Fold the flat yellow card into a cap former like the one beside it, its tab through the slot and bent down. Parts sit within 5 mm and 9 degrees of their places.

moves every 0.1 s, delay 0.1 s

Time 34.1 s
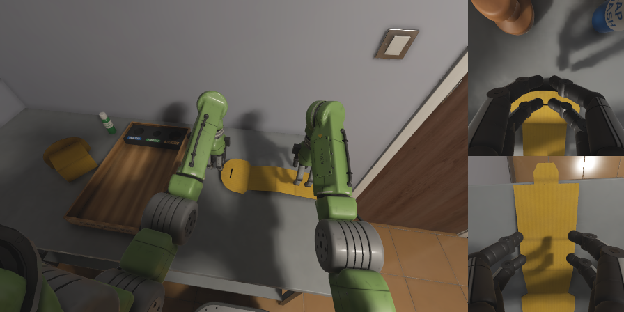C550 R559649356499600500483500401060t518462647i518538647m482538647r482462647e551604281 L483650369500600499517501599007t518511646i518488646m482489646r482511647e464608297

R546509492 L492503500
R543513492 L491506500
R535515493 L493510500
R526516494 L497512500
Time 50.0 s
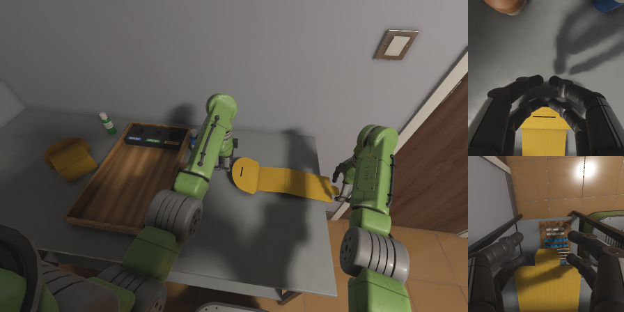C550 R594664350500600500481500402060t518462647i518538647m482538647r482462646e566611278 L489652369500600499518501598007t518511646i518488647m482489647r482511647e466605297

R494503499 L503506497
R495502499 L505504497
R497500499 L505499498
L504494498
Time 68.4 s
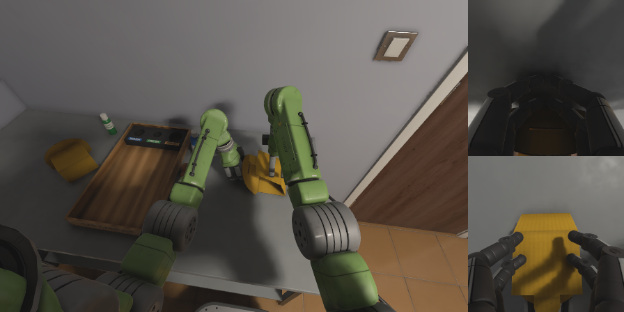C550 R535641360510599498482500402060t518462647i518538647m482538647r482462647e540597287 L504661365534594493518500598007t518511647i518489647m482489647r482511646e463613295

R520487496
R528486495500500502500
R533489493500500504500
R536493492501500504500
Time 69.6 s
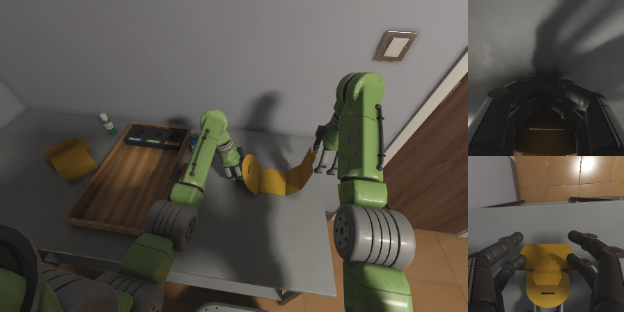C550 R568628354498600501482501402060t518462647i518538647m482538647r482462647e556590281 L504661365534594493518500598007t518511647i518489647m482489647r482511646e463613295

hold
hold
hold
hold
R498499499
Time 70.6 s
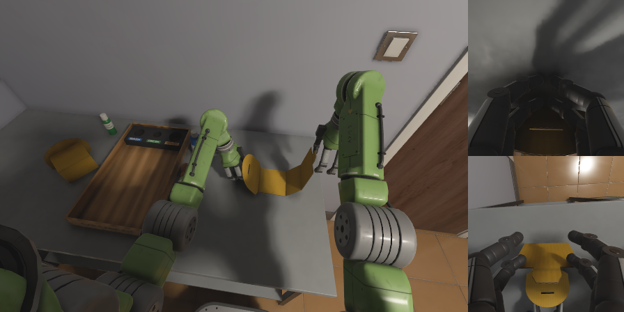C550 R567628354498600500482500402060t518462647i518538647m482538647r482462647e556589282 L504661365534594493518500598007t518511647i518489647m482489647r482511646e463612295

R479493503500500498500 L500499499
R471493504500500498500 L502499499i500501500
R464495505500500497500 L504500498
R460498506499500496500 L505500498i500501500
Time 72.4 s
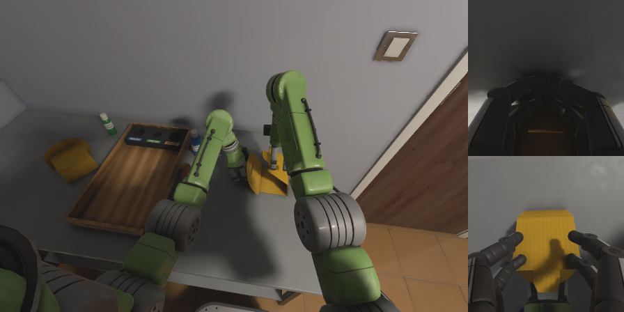C550 R535632360510599498482500402060t518462647i518538647m482538647r482462647e540591288 L508661365534594493518500598007t518512647i518489647m482489647r482511646e465612295

hold
R504502499501500502500 L490497501501500502500t500505500i500494500m500494500r500506500
R508505499501500506500e509504497 L480493504501500504500t500511500i500489500m500489500r500512500e498500501
R510506497502500509500 L477484504501500506500t500515500i500484500m500484500r500516500
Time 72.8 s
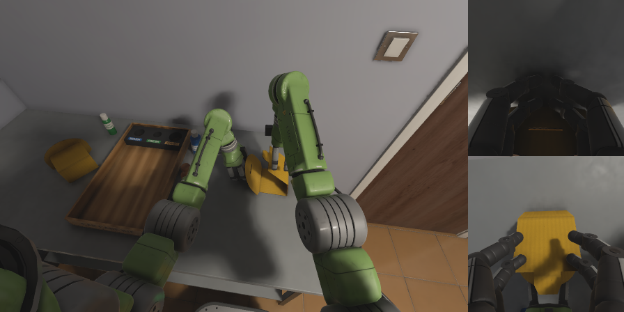C550 R537633360508600499482500402060t518462647i518538647m482538647r482462647e541591287 L505660365532595494518500598013t518514647i518486647m482486647r482514646e465612295

R510507497502500510500 L477474504501500507500t500517500i500482500m500482500r500518500
R509506497502500511500 L484465502501500507500t500514500i500485500m500485500r500515500
R508506497502500511500 L493460500501500507500
R506504498502500509500 L506461498501500506500
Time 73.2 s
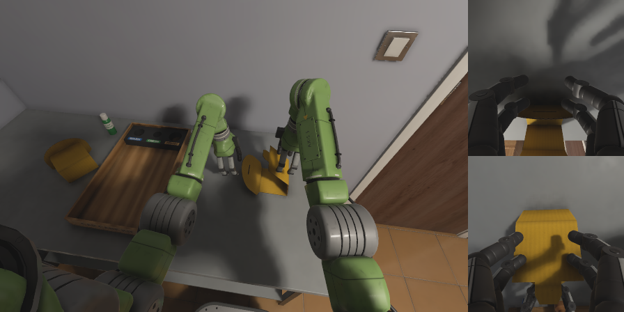C550 R540635360492600501482500402060t518462647i518538647m482538647r482462647e546595285 L497648367523597496518500598051t518534647i518467647m482467647r482533647e463607297

R503502498501500507500 L519466496500500505500
R501500499501500504500e504500499 L530475494e510486505
L537483493500501501500
L537491492
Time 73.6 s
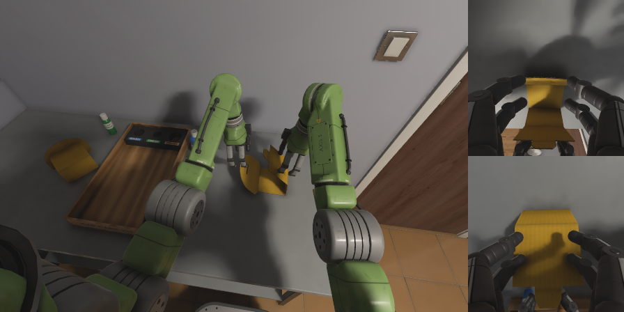C550 R541636360483599503482500402060t518462647i518538647m482538647r482462647e549598284 L506635366517598497518500598056t518536647i518464647m482465647r482536646e468598299

L533495493
L519497495
hold
hold
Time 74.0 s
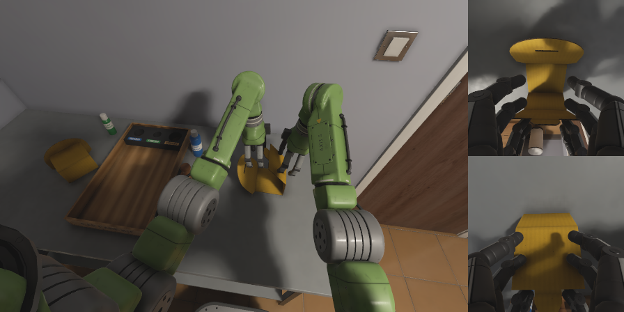C550 R541636360483599503482500402060t518462647i518538647m482538647r482462647e549598284 L517633363517599496518501598056t518536647i518464647m482465647r482536646e475595299

hold
hold
L500500499
R499500498
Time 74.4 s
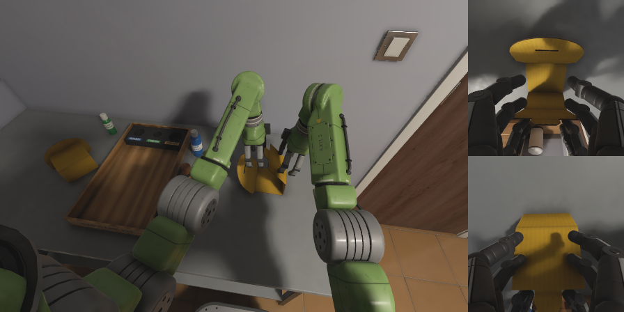C550 R541636359483599503482500402060t518462647i518538647m482538647r482462647e549598284 L517633363517598496518500598056t518536647i518464647m482465647r482536646e475595299

hold
R499500499
L499499499
hold
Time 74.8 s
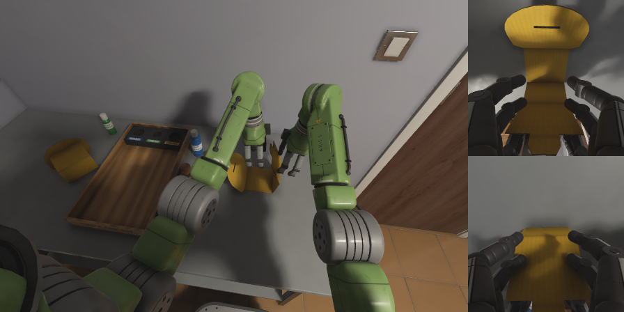C550 R541637359483599503482500402060t518462647i518538647m482538647r482462647e549598283 L517634363517598496518500598056t518536647i518464647m482465647r482536646e475595299

hold
hold
R502499498e500501502 L500519499499500493500e492508497
R505499498e503499501 L501538499498500486500e485523495
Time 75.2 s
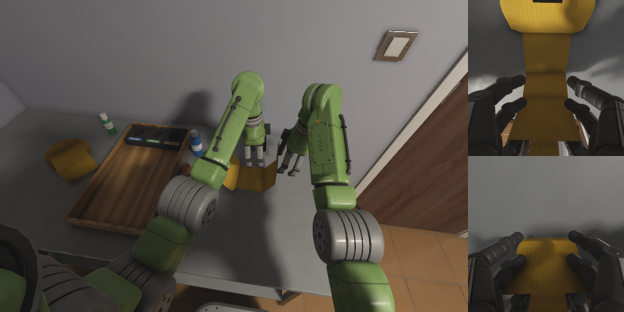C550 R541637359483599503482500402060t518462647i518538647m482538647r482462647e549598283 L518634364519598496518500598056t518536647i518464647m482465647r482536646e475595299

R505500498e502497501 L503545498497499484500e485533495
R505500498e503499501 L507543498497499485500e492521498
R504499499 L509537497498500489500
R504499499 L509529497500500493500
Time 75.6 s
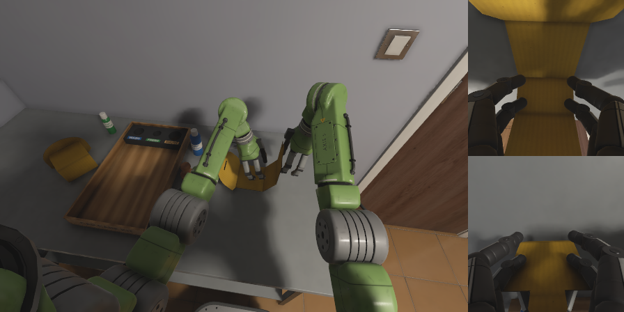C550 R543636359483599503482500402060t518462647i518538647m482538647r482462647e550597283 L521652363539592492518501598056t518536647i518464647m482465647r482536646e470604297

R504500498 L507519497
R504500498 L505509498
R506505497 L504504498501500506500
R509509497 L504503498502500513500
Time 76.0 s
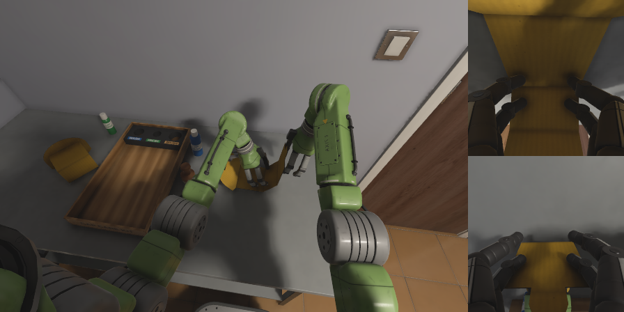C550 R545636359483599503482500402060t518462647i518538647m482538647r482462647e551597283 L524660363542590492518500598056t518536647i518464646m482464647r482536646e469609296

R511513497 L505503498503500516500
R511516498 L505503497503500516500
R506517498 L504504497503500516500
R502516499 L503504498503500516500
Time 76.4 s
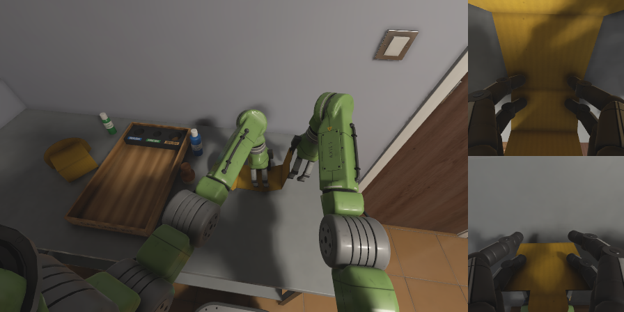C550 R550643358483599503482500402060t518462647i518538647m482538647r482462647e553600282 L525661363520598496518500598056t518536647i518464646m482464646r482536646e475606297

R497514499 L503504498503500516500m500499500
R494510500 L502504498503500514500
R495505500 L501503498502500509500r500501501
Rr500500499 L499503498m500500501
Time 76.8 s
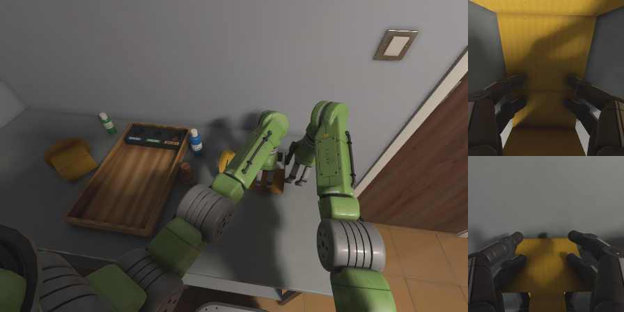C550 R549649358483599503482500402060t518462647i518538647m482538647r482462647e552604281 L526661363500600500518500598056t518536647i518464646m482464646r482535646e483602298

hold
hold
Rr500499500
Lr500502501
hold
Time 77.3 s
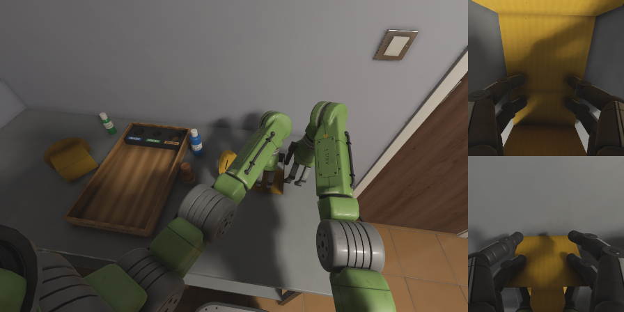C550 R548649358483599503482500402060t518462647i518538647m482538647r482462646e552604281 L526661362499600501518500598056t518536647i518464647m482464647r482536647e484602298

R499499500 Li500499501
Lm500499500r500502500
Li500499500
Rr500500501
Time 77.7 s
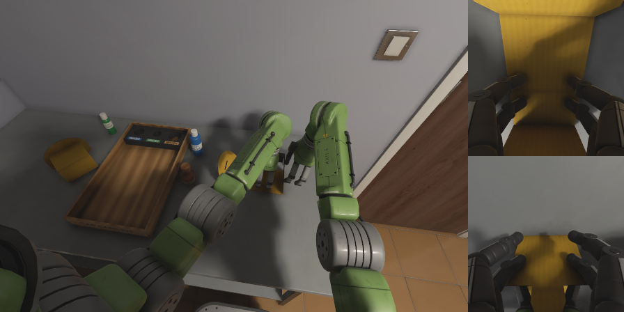C550 R548648358483599503482500402060t518462647i518538647m482538647r482462646e552604281 L526661362499600501518500598056t518536647i518464647m482464647r482536647e484602298

hold
R497500500
R494501500 Lm500498501
R493502500
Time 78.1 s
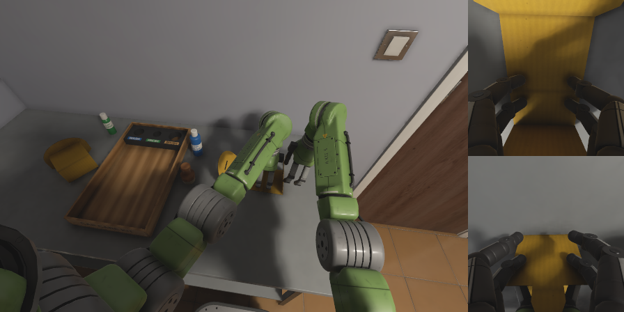C550 R548649359483599503482500402060t518462647i518538647m482538647r482462647e552604281 L526662362499600501518500598056t518536647i518464647m482464646r482536647e484602298

hold
hold
hold
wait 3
Rr500499499
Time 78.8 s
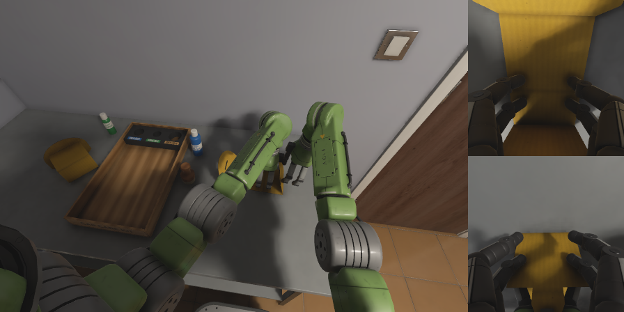C550 R547649359483599503482500402060t518462647i518538647m482538647r482462647e551605281 L526662362499600500518500598056t518536647i518464647m482464647r482536647e484602298

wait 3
Rr500500501 Lm500497500
hold
hold
Rr500501500
Li500501500
hold
hold
Lr500501500
R502499499
R509498498
R512495497 L498501499499500497500
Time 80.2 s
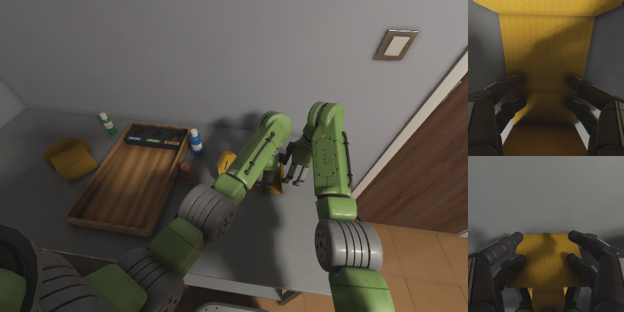C550 R548649359483599503482500402060t518462647i518538647m482538647r482462647e552605281 L526662362499600501518500598056t518536647i518464647m482464646r482536647e484602298

R509492497 L496500499498500492500m500498501
R505488498 L495499499497500487500
R502485498499500499500 L494499499497500485500
R500483499499500498500 L494499500497500484500r500499500
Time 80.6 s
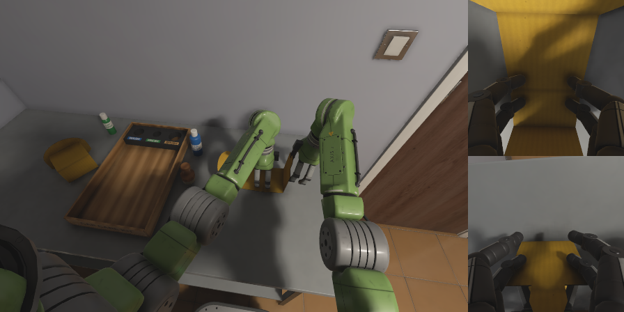C550 R551645358483599503482500402060t518462647i518538647m482538647r482462647e553603281 L525661362513599497518500598056t518536647i518464646m482462647r482537647e480604297

R500482500500500497500 L494499500497500484500m500501500
R500483500500500497500 L494499500497500484500m500502499
R500484499499500496500 L494499500497500484500
R503486498499500496500 L498500499498500487500i500499501
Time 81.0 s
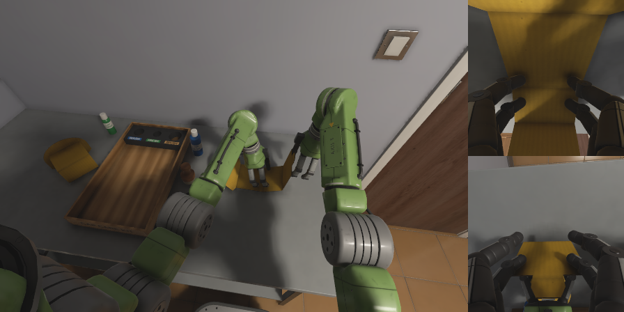C550 R552638358487599503482500402060t518462647i518538647m482538647r482462647e553598282 L524660363535593493518500598056t518536647i518464646m482463647r482536647e472607296

R509488497499500497500 L504500498t501500500
R517491496499500498500 L514501496
R525493495500500498500 L524501494
R529495494500500498500 L529501493
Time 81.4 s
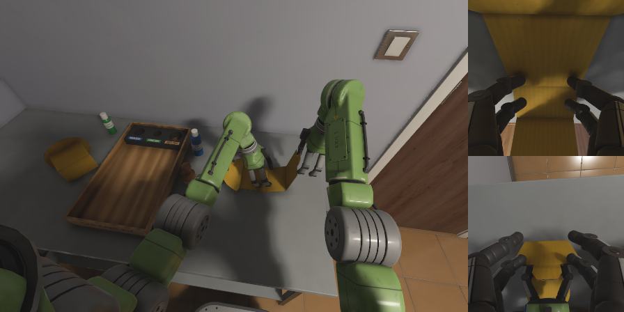C550 R558633357492600501482500402060t518462647i518538647m482538647r482462647e554593282 L528659362543590492518500598056t519536647i518464647m482464646r482536647e471608296

R529496494499500497500 L530501493t499500500
R524497495 L526501494
R518499496 L519501495
R511500497 L511501496
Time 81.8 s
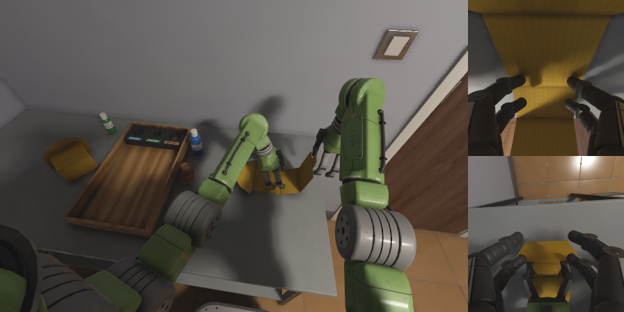C550 R569632355494600501482500402060t518462647i518538647m482538647r482462647e557591281 L539659360543590492519500598056t518536647i518464647m482464646r482536647e476607297

R504499498 Li500499500
L501501499
hold
hold
hold
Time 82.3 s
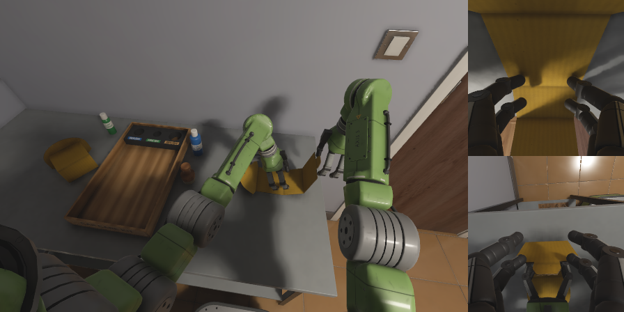C550 R571632354495600501482500402060t518462647i518538647m482538647r482462647e559591281 L542660359543590492519500598057t518536647i518464646m482464646r482536647e478607297

R501499499e500499502 L495485499501499503500t500494500i500505500m500505500r500494500e502502501
R502499500500499500500e501500503 L489470500501498507500t500489500i500511500m500511500r500489500
Re500499501 L478462503502499509500t500488500i500512500m500512500r500488500
L467461505502500509500t500488500i500512500m500512500r500488500
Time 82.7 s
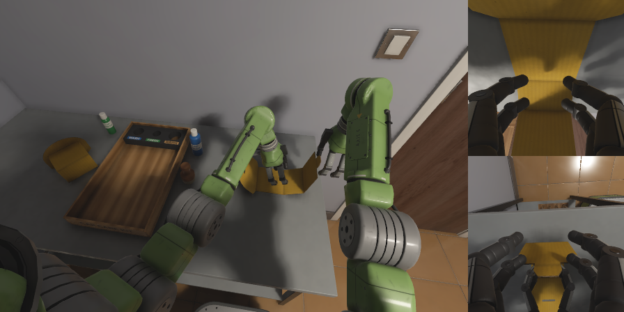C550 R572632354495600500483499401060t518462647i518538647m482538647r482462647e559591281 L538652360537593493517500599042t518528647i518470647m482470646r482529647e478606296

L457466505501500508500t500488500i500512500m500512500r500488500
L451472507501500507500t500489500i500512500m500512500r500488500
L448482508500500507500t500494500i500507500m500507500r500494500
R499500499 L446489508500500506500t500496500i500505500m500505500r500495500
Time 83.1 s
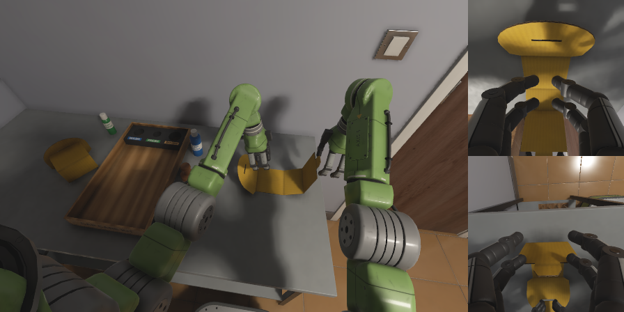C550 R572632354495600500483500401060t518462647i518538647m482538647r482462647e559591281 L519639363526596496517500599014t518513647i518484647m482484647r482515647e473598297

R501503499501500502500 L446497508t500495498i500507497m500507497r500492497
R502506498501500503500 L449505508t500486493i500519491m500519491r500480490
R502509498501500504500 L459518506500500500500t500498499i500502499m500502499r500497499
R501511499501500504500 L471529503500500498500t500505502i500496503m500496503r500505503
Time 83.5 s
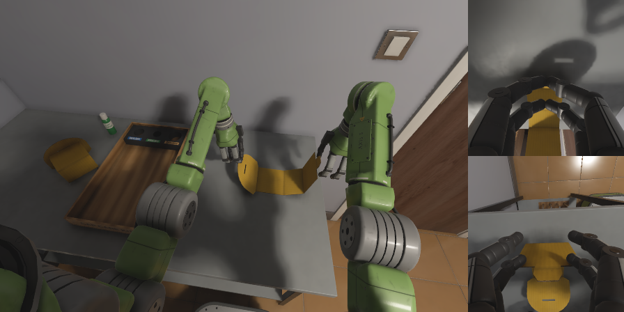C550 R572634354491600501483500401060t518462647i518538647m482538647r482462647e560592281 L497639367523597496517500599000t518506644i518494643m482494643r482505643e465597297

R501511499501500504500 L484536501499500497500
R499510499 L496538499499500497500
R495506500500500501500 L506533498500500496500
R490501500e499500502 L512524497500500496500r500501500e502518498
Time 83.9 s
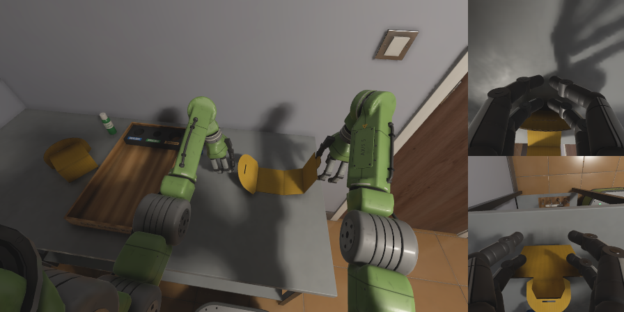C550 R572639354487599502483500401060t518462647i518538647m482538647r482462647e561596280 L492655367527596494517501599006t518511646i518489646m482489646r482510647e460606296

R482494501500500497500 L518513496
R475489503500500494500 L523504495
R470487504499500493500 L524499495501500498500
R467489504498500492500 L524500494500500497500
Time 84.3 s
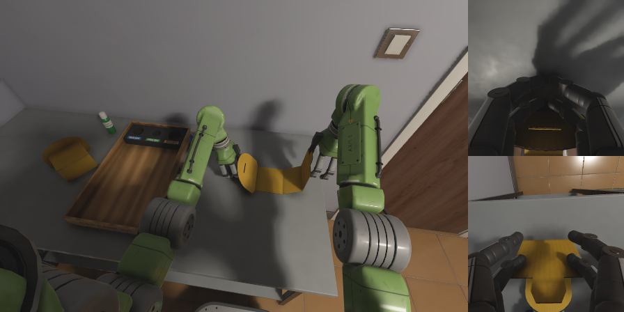C550 R564635356492600502483500401060t518462647i518538647m482538647r482462647e557594281 L501659366530595494517501599006t518511646i518489646m482489647r482511646e462610295

R465492505498500491500 L521500495
R464497505499500491500 L517499496500500498500
R468504504499500492500 L513499497500500498500
R474509503499500494500 L510499497
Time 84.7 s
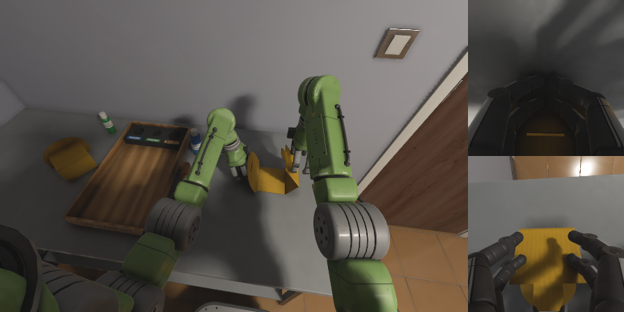C550 R549633358506600499483500401060t518462647i518538647m482538647r482462647e548591284 L510659364533594494517500599006t518511646i518489646m482489647r482511646e465610295

R482512502500500496500
R489514501 L502499499
R494509500
L500499499
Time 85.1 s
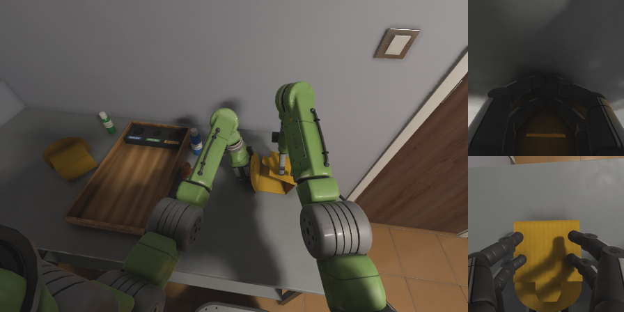C550 R542639359511599498483500401060t518462647i518538647m482538647r482462647e543594285 L512659364534594494517500599006t518511646i518489646m482489647r482511646e466610295

hold
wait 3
R501500498
hold
hold
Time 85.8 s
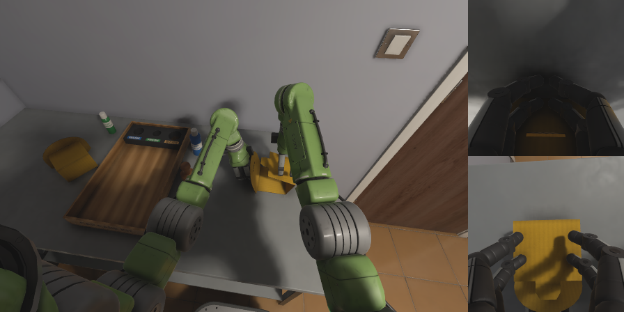C550 R542639359511599499483500401060t518462647i518538647m482538647r482462647e543594285 L512659364534594494517500599006t518511646i518489646m482489647r482511646e466610295

hold
R506493498500500502500
R514488496500500504500
R523491495501500507500
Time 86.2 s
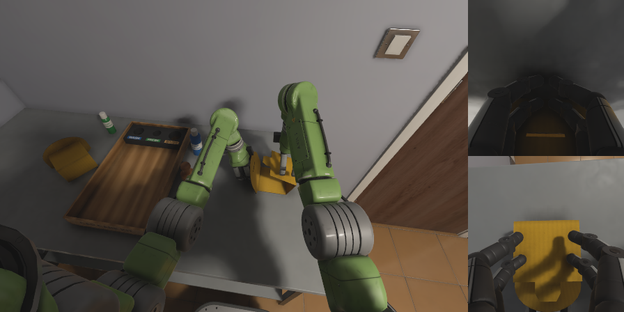C550 R544637359509600499483500401060t518462647i518538647m482538647r482462647e544594285 L512659364534594494517500599006t518511646i518489646m482489647r482511646e467610295

R529498494502500508500
R530505494502500508500
R528511494501500507500
R522513495500500505500
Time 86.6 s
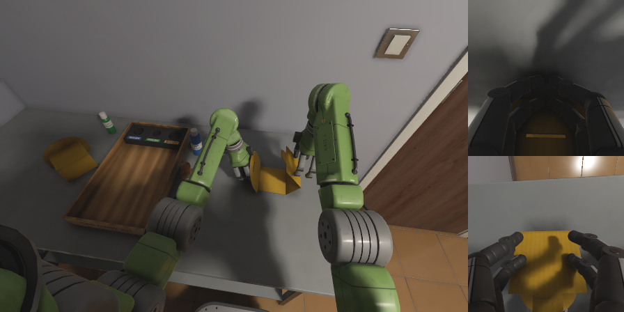C550 R555638357497600501483500401060t518462647i518538647m482538647r482462647e551595282 L512659364534594494517500599006t518511646i518489646m482489647r482511646e466610295

R514511497
R506507498500500501500
hold
R500499499
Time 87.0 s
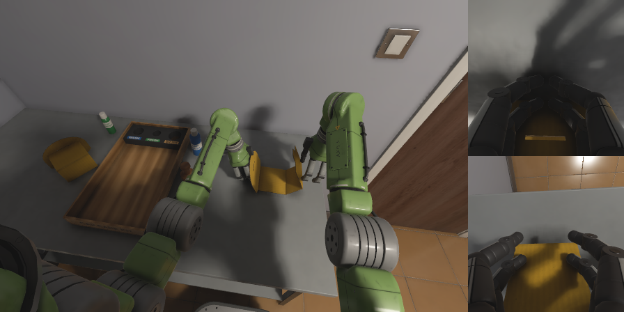C550 R561642356493600501483499401060t518462647i518538647m482538647r482462647e555598281 L512659364534594494517500599006t518511646i518489646m482489647r482511646e466610295

hold
hold
hold
R490496500
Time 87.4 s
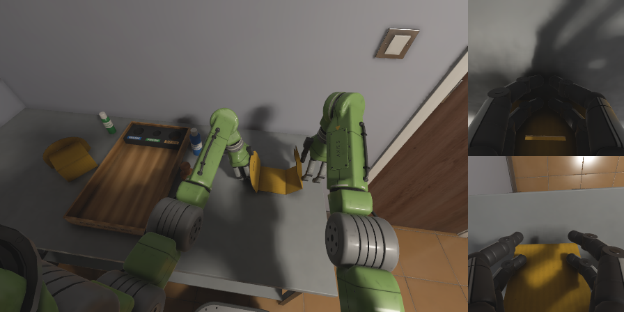C550 R561642356493600501483499401060t518462647i518538647m482538647r482462647e555598281 L512659364534594494517500599006t518511646i518489646m482489647r482511646e466610295

R481495502501500500500
R478498503501500503500
R480503502501500508500
R485506501502500510500
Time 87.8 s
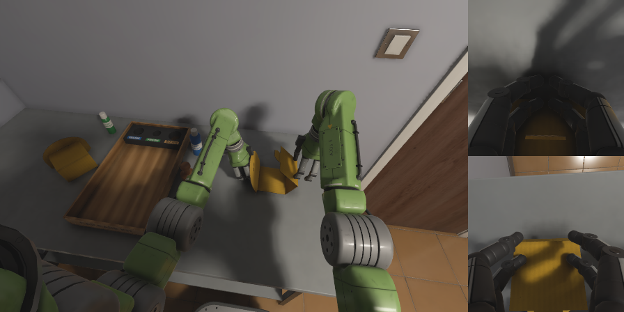C550 R554641357490599502483500401060t518462647i518538647m482538647r482462647e553598282 L512659364534594494517500599006t518511646i518489646m482489647r482511646e466610295

R489508500502500511500
R493507500502500510500
R495505500502500507500
R497503499501500504500r500499500
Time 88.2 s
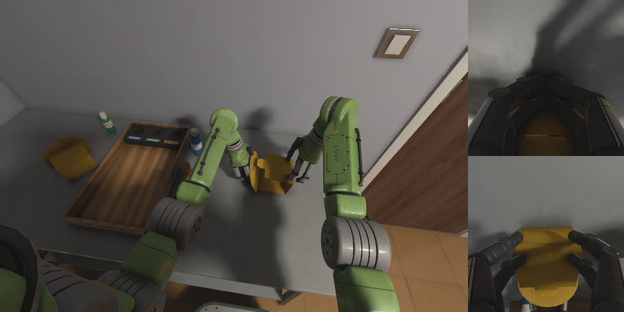C550 R549644358475597505483500401060t518462647i518538647m482538647r482462647e554603281 L512659364534594494517500599006t518511646i518489646m482489647r482511646e466610295

hold
hold
R496500500
R493500500
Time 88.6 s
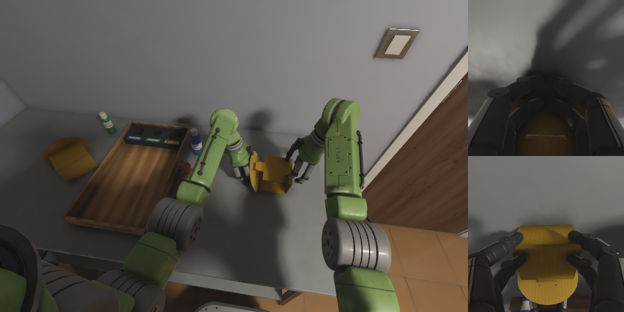C550 R548644358473596505483500401060t518462647i518538647m482538647r482462647e555604281 L512659364534594494517500599006t518511646i518489646m482489647r482511646e466610295

R495499500
hold
hold
hold
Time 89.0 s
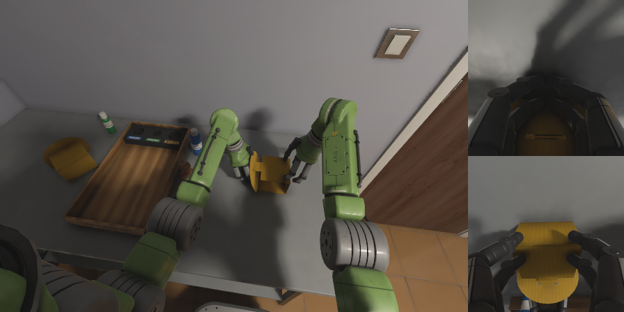C550 R546644359473596505483500401060t518462647i518538647m482538647r482462647e554604281 L512659364534594494517500599006t518511646i518489646m482489647r482511646e466610295

R499500499 L500499499500500501500
L501499499500500502500
R499500499 L502500499501500504500
R498500499 L502500499501500505500
R498500499m500501500 L502500498501500506500
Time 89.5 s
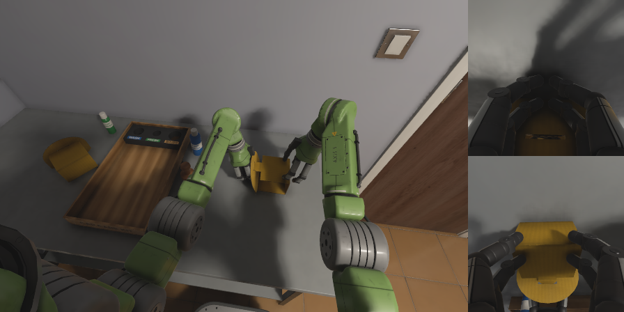C550 R546644359473596505483500401060t518462647i518538647m482538647r482462647e554604281 L512660364531595494517500599006t518511646i518489646m482489647r482511646e467610295

R498500500 L503500498501500506500
L502500499501500504500
R499500499
Lm500499500
